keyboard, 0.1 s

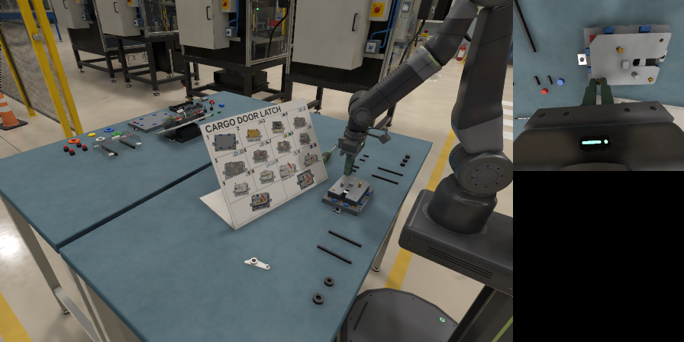R 317 485 819, 0 100 0, -56 0 -83, 8. Base. Camera 553, 1 52 86, 100 -2 0

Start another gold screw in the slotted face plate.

> f1 w1 x8
